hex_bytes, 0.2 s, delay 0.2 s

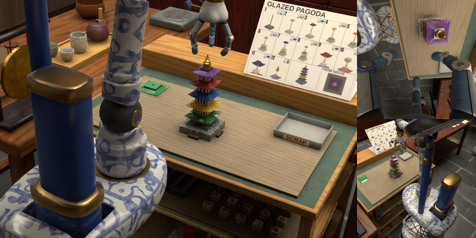R 125 620 1520, 0 100 -1, 91 0 42, 78, tips 0 -53 147, 38 22 147, -38 22 147. Base. Camera 1777, 2 50 87, 100 -4 0

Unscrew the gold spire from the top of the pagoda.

9137F88238047F5CF5A28800866800800800800800800800800800800
